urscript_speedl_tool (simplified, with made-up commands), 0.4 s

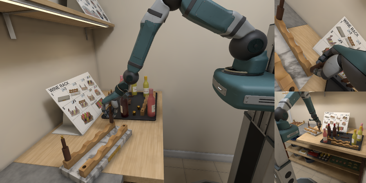R -155 355 638, -2 100 2, -99 -2 15, 15, tips 15 31 124, 21 61 125, 4 61 125. Base. Camera 462, -1 34 94, 100 4 0

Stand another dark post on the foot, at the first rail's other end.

speedl(in_tool([0.000, 0.000, 0.007, 0.00, 0.00, 0.00]), a=5)
rq_move(255)
set_thumb([-0.003, -0.016, 0.005])
set_index([0.000, 0.008, 0.004])
set_middle([0.000, 0.005, 0.001])
set_base([0.000, 0.000, 0.000])
